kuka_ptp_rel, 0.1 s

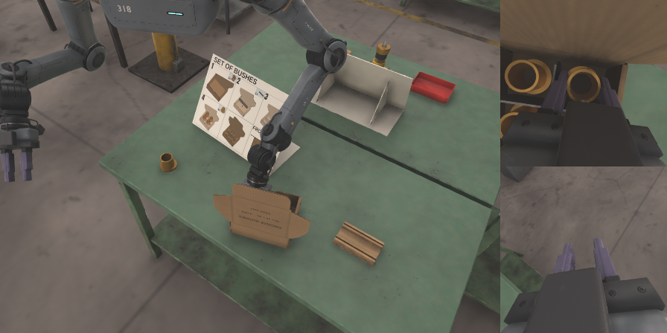R joints -17 10 23 126 -55 -44 36, 453 -297 328, 76 20 -61, 26 -97 0, 32. L joints -25 42 -30 100 3 -31 41, 312 293 59, 53 -8 -85, -14 -99 0, 47. Torso joints 720. Base. Camera 923 388 1093, -62 -10 -78, -17 99 1

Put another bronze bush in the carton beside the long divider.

L: PTP_REL {A1 0.36, A2 -0.43, A3 -0.18, A4 -0.97, A5 0.03, A6 0.53, A7 -0.23}
L: GRIP(37.5)
